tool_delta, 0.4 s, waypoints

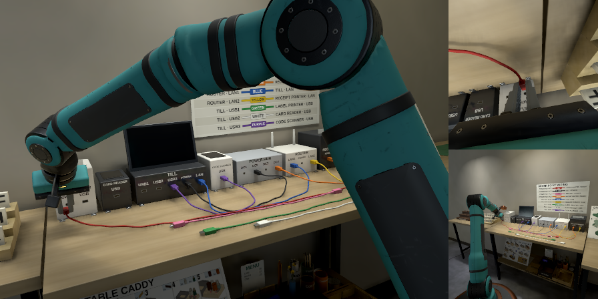R -401 279 792, -26 82 51, -90 0 -44, 12. Camera 330, -1 19 98, 100 5 0

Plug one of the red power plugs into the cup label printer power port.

R495499503500499500489
